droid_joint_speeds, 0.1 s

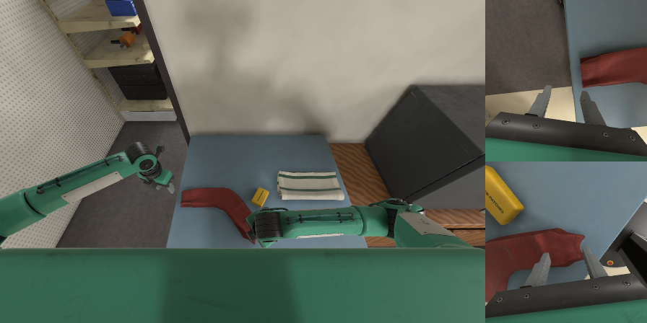R joints 37 31 -92 125 25 -86 150, 306 -47 859, 17 11 -98, -81 -55 -20, 56. L joints 37 59 -60 115 60 -85 34, 456 312 924, -1 0 -100, -29 -96 1, 51. Torso joints 789. Base. Head 0 54. Camera 127 1 1570, 58 0 -81, 0 -100 0

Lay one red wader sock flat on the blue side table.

[-0.07, -0.01, -0.02, -0.12, -0.08, 0.11, -0.03, 0.49, 0.00, 0.00, 0.00, 0.00, 0.00, 0.00, 0.00, 0.54, 0.000, 0.000, 0.000, 0.00, 0.00, 0.00]
